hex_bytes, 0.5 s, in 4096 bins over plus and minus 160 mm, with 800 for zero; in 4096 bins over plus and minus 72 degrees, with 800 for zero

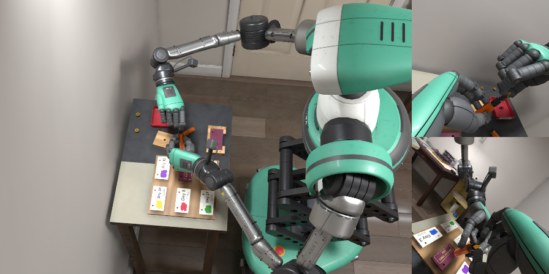R -43 1132 718, 10 87 -47, 28 -48 -83, 11, tips 18 28 107, 18 65 108, 7 44 74, -10 40 66, -21 39 60. L -38 1167 696, -5 46 88, 100 0 6, 10, tips 16 -31 126, 24 -57 126, 5 -56 126, -10 -43 57, -21 -39 54. Base. Camera 1988, 3 85 52, 100 -4 0

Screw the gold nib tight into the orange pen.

8087D880E7E97FA8CEFCF80082F80180B799801800800800800800800800800800800800800800800800FFF800800800800800800800800800800800800800800800800800800
